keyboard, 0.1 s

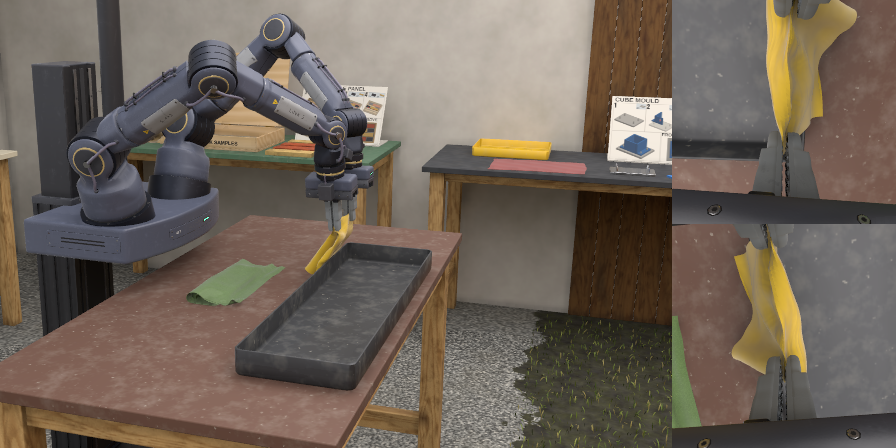R 2 480 1842, 8 99 14, 93 -3 -36, 3. L 38 482 1941, 3 100 -2, -93 3 36, 3. Base. Camera 618, 0 25 97, 100 -1 0

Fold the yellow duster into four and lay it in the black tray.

R> d13 f9 s4 k1 l1 z2 L> d13 f9 s4 k1 l1 x3
